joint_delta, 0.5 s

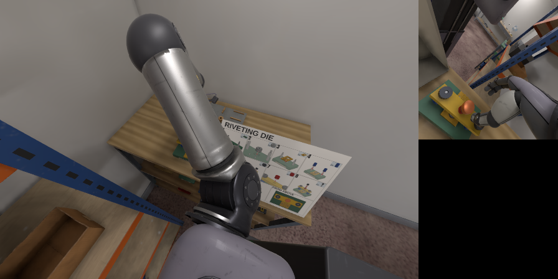R joints 139 18 -54 104 -138 82 9, 295 -378 174, -2 3 -100, 3 100 3, 50, tips 13 8 104, 20 71 105, 5 71 105, -9 34 55. Torso joints 838. Base. Head -67 55. Camera 79 -69 650, 22 -52 -82, -92 -39 0

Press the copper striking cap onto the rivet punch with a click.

R546463468495477557529501t500500500i500500500m500501500r500500500 B500500500
